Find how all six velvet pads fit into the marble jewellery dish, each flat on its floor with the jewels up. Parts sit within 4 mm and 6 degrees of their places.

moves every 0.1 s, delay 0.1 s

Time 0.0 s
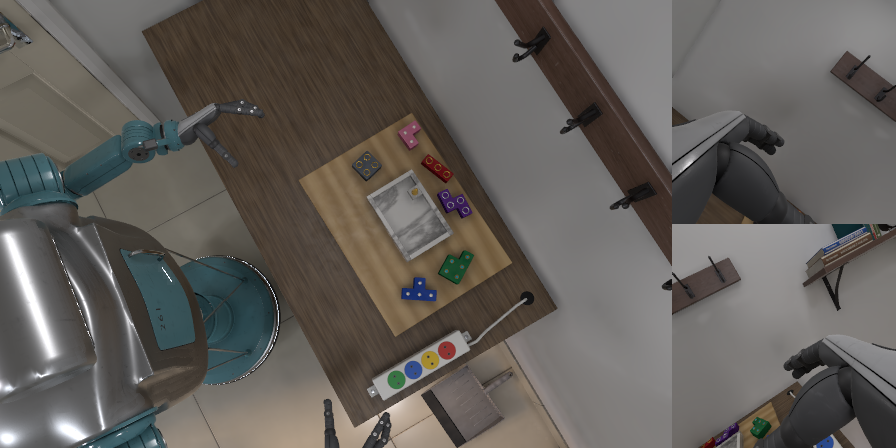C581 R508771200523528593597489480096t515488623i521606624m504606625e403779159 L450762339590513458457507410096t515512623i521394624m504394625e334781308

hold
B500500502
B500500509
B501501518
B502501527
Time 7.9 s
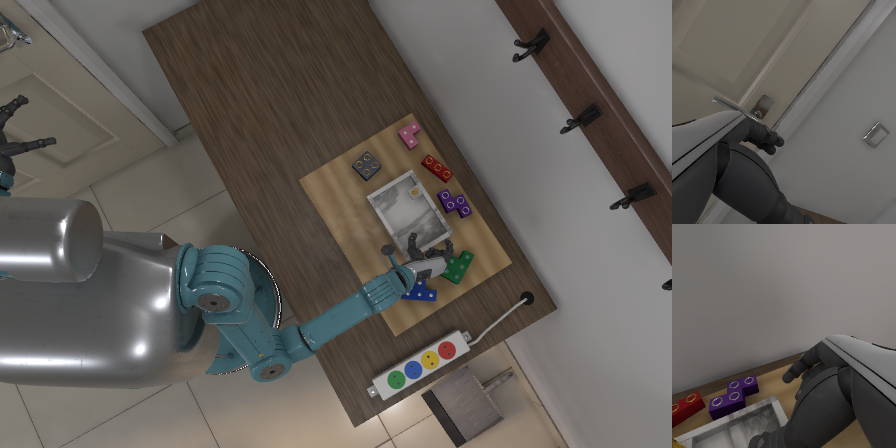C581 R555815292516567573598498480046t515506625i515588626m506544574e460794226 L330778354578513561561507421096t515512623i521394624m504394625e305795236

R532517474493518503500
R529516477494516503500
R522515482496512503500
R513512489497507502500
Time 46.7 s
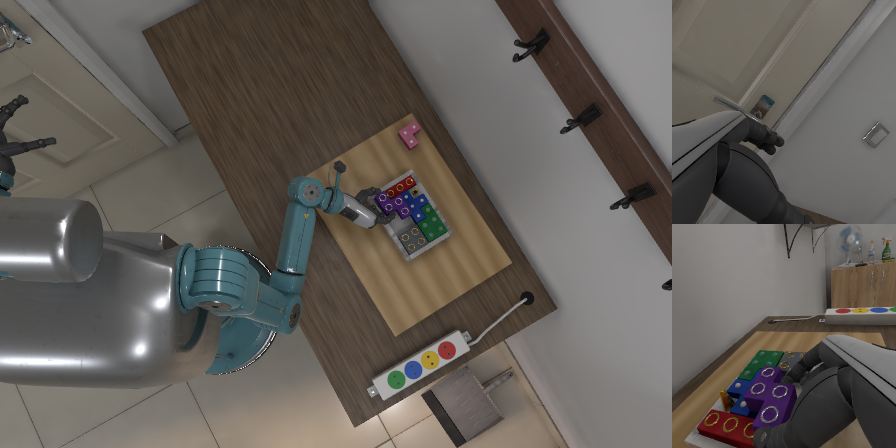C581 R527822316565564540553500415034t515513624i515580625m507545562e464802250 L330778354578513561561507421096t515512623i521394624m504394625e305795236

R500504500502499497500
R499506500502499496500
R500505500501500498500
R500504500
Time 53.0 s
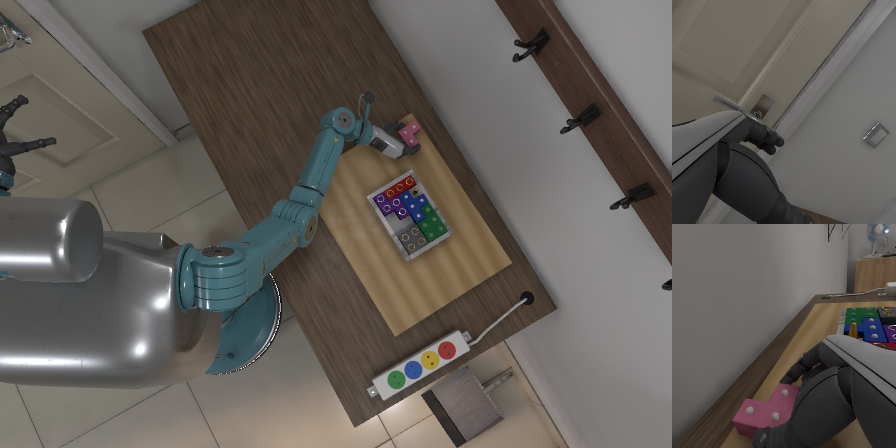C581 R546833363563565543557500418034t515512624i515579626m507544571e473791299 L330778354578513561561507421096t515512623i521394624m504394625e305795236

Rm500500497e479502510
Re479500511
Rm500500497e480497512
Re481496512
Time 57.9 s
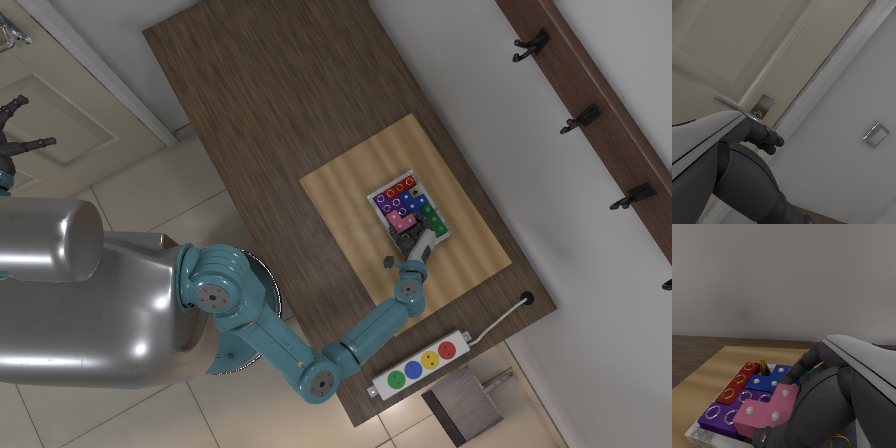C581 R541825305460564566585499552035t515512624i515579626m507545563e485776218 L330778354578513561561507421096t515512623i521394624m504394625e305795236

R500504500
hold
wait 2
R500501500t500507499i501493499
Rt500501500i500499500
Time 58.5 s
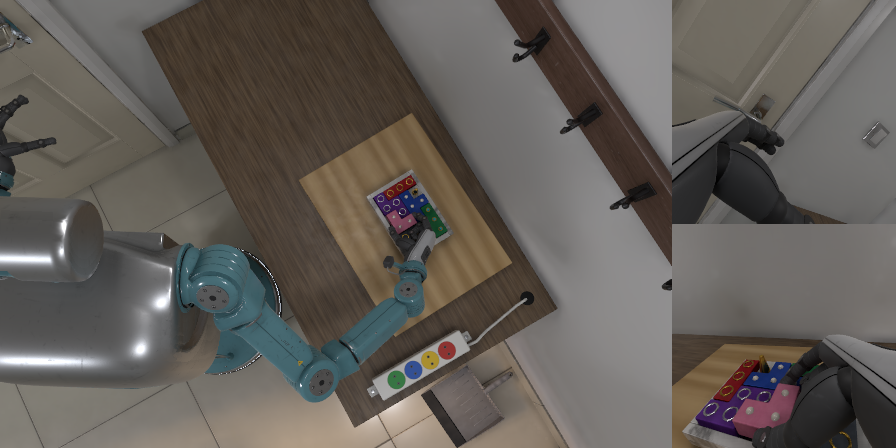C581 R541827305460564566585499552035t515512624i515579626m507545563e484777218 L330778354578513561561507421096t515512623i521394624m504394625e305795236

Rt500499500i500501500
R500499499t500499500i500502500
R500494499t500498500i500502500
R499486500t500497500i500502500
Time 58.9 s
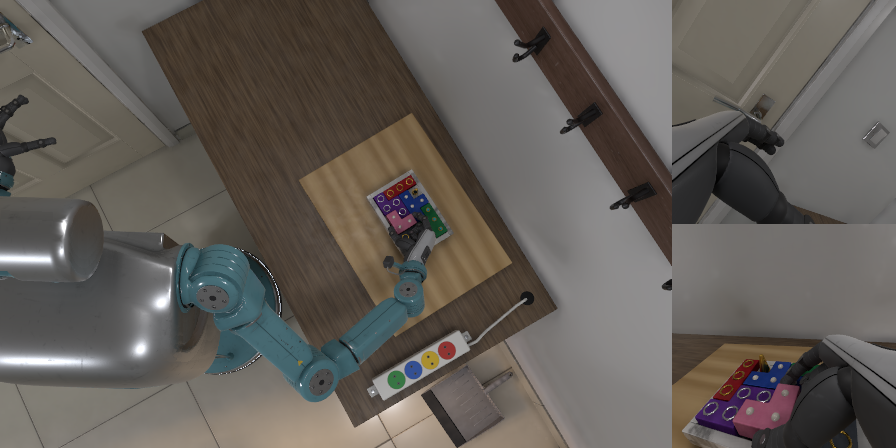C581 R541827305460564566585499552037t515511624i515581625m507545563e484777218 L330778354578513561561507421096t515512623i521394624m504394625e305795236

R495475499t500493500i500507500m500499504
R489466497t500495500m500500506
R482464495m500500506
R478468494m500500506e486486480
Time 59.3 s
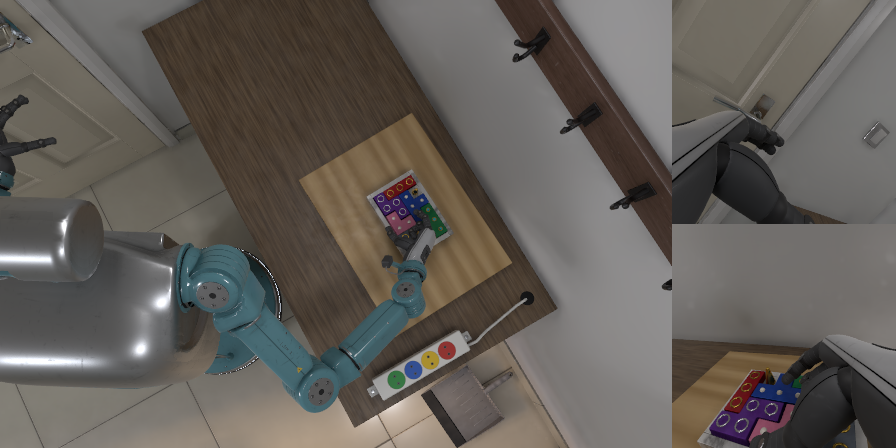C581 R538817304461564566585499552045t514505624i515587626m507544567e485771213 L330778354578513561561507421096t515512623i521394624m504394625e305795236

R481478495m500499505e484496487
R487487496e488501494
R494494498
hold
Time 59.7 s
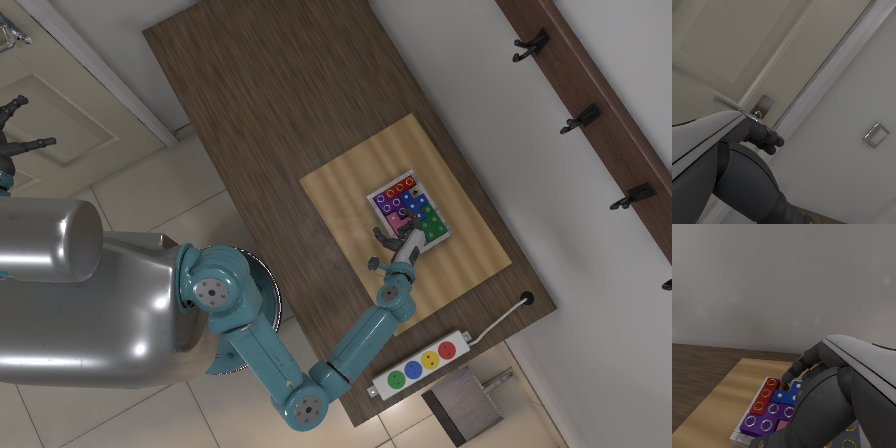C581 R531807302461564566586499552047t515504624i515588625m507543573e479767206 L330778354578513561561507421096t515512623i521394624m504394625e305795236

Rm500500501
hold
hold
hold
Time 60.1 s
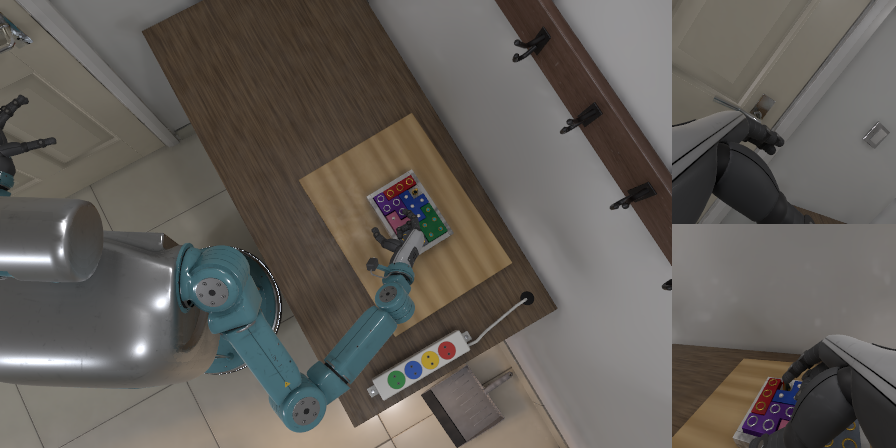C581 R530807302461564566585499552047t515504624i515588625m507543574e478767206 L330778354578513561561507421096t515512623i521394624m504394625e305795236

hold
hold
hold
hold
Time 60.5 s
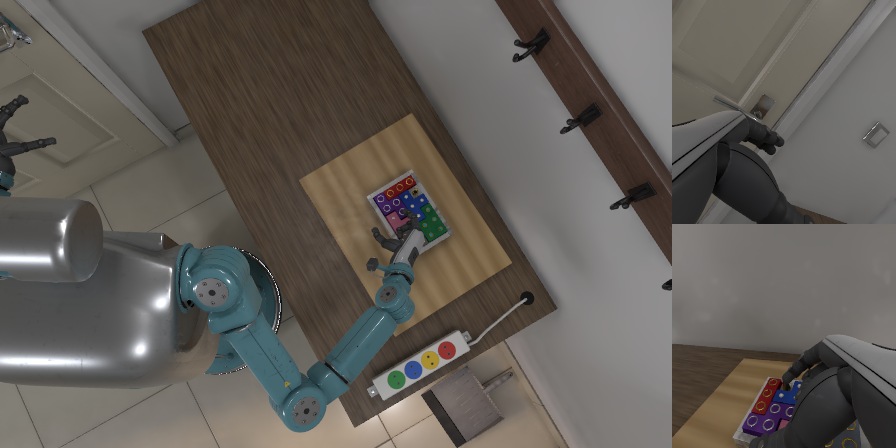C581 R530807302460564566585499552047t515504624i515588625m507543574e479767206 L330778354578513561561507421096t515512623i521394624m504394625e305795236

hold
hold
hold
hold
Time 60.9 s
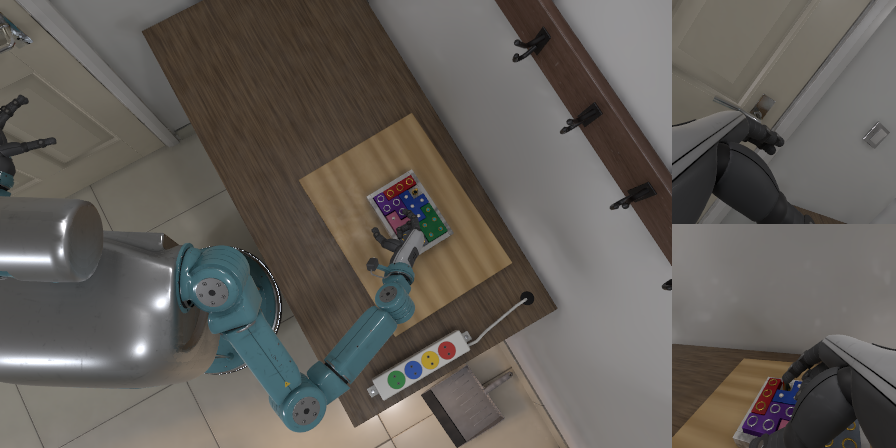C581 R530807302460564566585499552047t515504624i515588625m507543574e479767206 L330778354578513561561507421096t515512623i521394624m504394625e305795236

done
